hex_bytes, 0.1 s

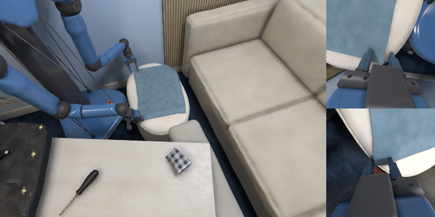R -208 1090 542, 30 95 14, 93 -32 17, 44. L -277 1081 994, 22 89 -39, -96 13 -24, 50. Camera 1497, -3 86 50, 100 4 0

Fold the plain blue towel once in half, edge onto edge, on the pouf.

7FC8087FE7FB7F87FFF638017FB803800800800E54
